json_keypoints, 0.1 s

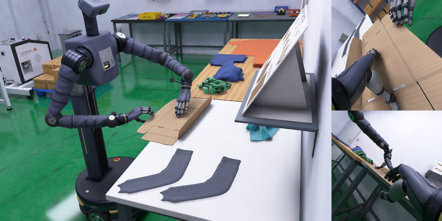R 361 -29 798, 56 56 -61, 43 43 79, 42, tips 15 18 125, 21 75 125, 4 75 125, -13 76 122, -28 78 109. L 532 100 794, 5 4 -100, 3 100 4, 96, tips 16 37 105, 14 -137 97, 1 -149 102, -17 -139 103, -39 -123 85. Base. Camera 1114 -1431 1575, -37 82 -42, 92 38 -8
{"right": {"points": [293.5, -96.0, 871.3, 347.4, -42.4, 773.5, 374.2, -15.8, 822.3], "thumb": [14.9, 18.3, 124.6], "index": [20.9, 75.2, 125.4], "middle": [4.3, 74.9, 125.1], "ring": [-12.6, 76.2, 121.8], "little": [-27.6, 77.8, 109.1]}, "left": {"points": [525.8, 94.8, 913.7, 533.7, 157.8, 796.4, 530.1, 41.9, 791.4], "thumb": [15.6, 36.7, 105.2], "index": [14.0, -136.8, 96.6], "middle": [0.9, -149.3, 101.8], "ring": [-16.6, -139.4, 103.2], "little": [-38.8, -123.4, 84.8]}, "base": [0.0, 0.0, 0.000]}

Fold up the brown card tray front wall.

{"right": {"points": [314.3, -92.5, 871.6, 367.9, -38.9, 773.5, 394.9, -12.2, 822.6], "thumb": [15.0, 18.0, 124.7], "index": [20.8, 75.7, 125.5], "middle": [4.4, 75.0, 125.1], "ring": [-12.7, 76.3, 121.8], "little": [-27.5, 77.7, 109.1]}, "left": {"points": [522.7, 87.6, 896.3, 528.8, 160.4, 784.8, 522.1, 45.6, 769.8], "thumb": [16.5, 36.6, 105.8], "index": [14.2, -136.7, 97.2], "middle": [5.7, -140.8, 110.7], "ring": [-11.6, -128.4, 112.2]}}
